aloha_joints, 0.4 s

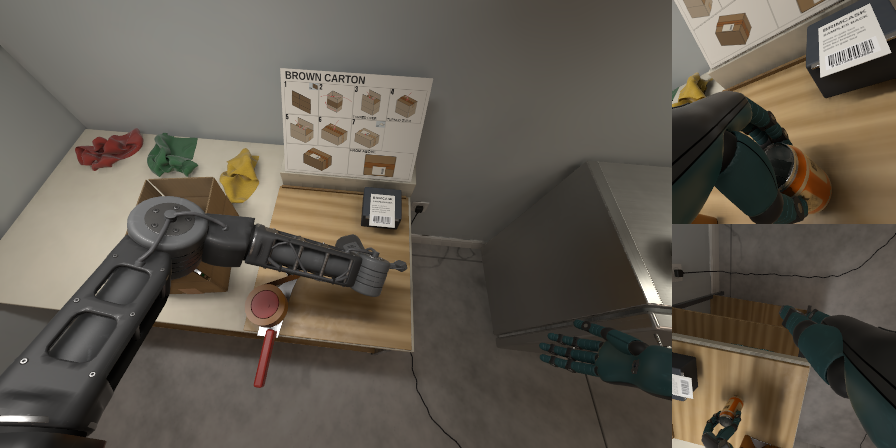R joints -25 40 43 137 87 -99 131, 349 -333 1128, 42 85 -31, -6 -32 -95, 30, tips 56 103 75, 27 143 97, 5 153 102, -18 145 97. L joints 75 12 -113 92 39 -84 124, 497 12 881, 0 0 -100, -88 -48 0, 46, tips 15 -15 124, 24 -76 125, 7 -76 125, -10 -40 60. Torso joints 452. Base. Head 10 62. Camera 223 11 1598, 46 8 -88, 17 -98 0
[1.304, 0.213, -1.965, 1.604, 0.686, -1.473, 2.172, 0.48, 0.015, -0.015, 0.124, 0.024, -0.076, 0.125, 0.007, -0.076, 0.125, -0.010, -0.040, 0.060, -0.444, 0.694, 0.749, 2.388, 1.511, -1.731, 2.288, 0.31, 0.056, 0.103, 0.075, 0.027, 0.143, 0.097, 0.005, 0.153, 0.102, -0.018, 0.145, 0.097, 0.452, 0.000, 0.000, 0.000, 0.174, 1.082]

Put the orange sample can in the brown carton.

[1.383, 0.339, -1.922, 1.781, 0.718, -1.531, 2.138, 0.32, 0.016, -0.038, 0.120, 0.023, -0.064, 0.123, 0.006, -0.065, 0.122, -0.010, -0.042, 0.056, -0.445, 0.693, 0.748, 2.389, 1.510, -1.730, 2.288, 0.30, 0.056, 0.103, 0.075, 0.026, 0.142, 0.097, 0.005, 0.153, 0.102, -0.018, 0.145, 0.097, 0.452, 0.000, 0.000, 0.000, 0.174, 1.082]
